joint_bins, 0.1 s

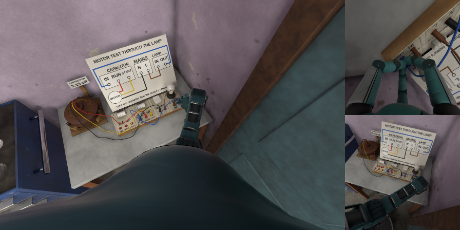R joints 9 25 67 1 -81 -60, 613 -2 51, 55 49 -68, 35 61 72, 0, tips 0 0 144, 10 6 150, -10 6 150. Torso joints 741. Camera 90 5 819, 49 4 -87, 8 -100 0

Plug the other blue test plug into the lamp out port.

128 128 128 128 128 128 17 128 128 128 128 128 128 128 128 128 128
